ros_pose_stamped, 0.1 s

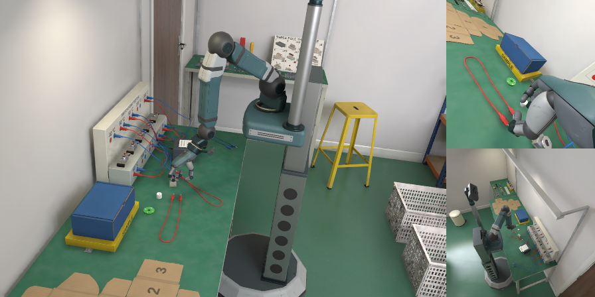R 355 331 888, -9 15 -98, 85 53 0, 12, tips 18 28 106, 18 66 108, 6 43 74. Base. Camera -44 1718 1824, 15 -87 -47, -97 -21 8
pose: {position: {x: 0.3551, y: 0.3306, z: 0.8876}, orientation: {x: -0.481, y: -0.872, z: -0.043, w: 0.076}}
gripper: {position: 0.0121}
thumb: {thumb_x: 0.0175, thumb_y: 0.0277, thumb_z: 0.1063}
index: {index_x: 0.0176, index_y: 0.0662, index_z: 0.1078}
middle: {middle_x: 0.0061, middle_y: 0.0435, middle_z: 0.0745}
base: {forward: 0.0000, left: 0.0000, turn_left: 0.000}

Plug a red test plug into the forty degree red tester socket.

pose: {position: {x: 0.3549, y: 0.3330, z: 0.8695}, orientation: {x: -0.482, y: -0.872, z: -0.043, w: 0.076}}
gripper: {position: 0.0119}
thumb: {thumb_x: 0.0173, thumb_y: 0.0283, thumb_z: 0.1069}
index: {index_x: 0.0176, index_y: 0.0663, index_z: 0.1079}
middle: {middle_x: 0.0060, middle_y: 0.0432, middle_z: 0.0747}
base: {forward: 0.0001, left: 0.0000, turn_left: 0.000}
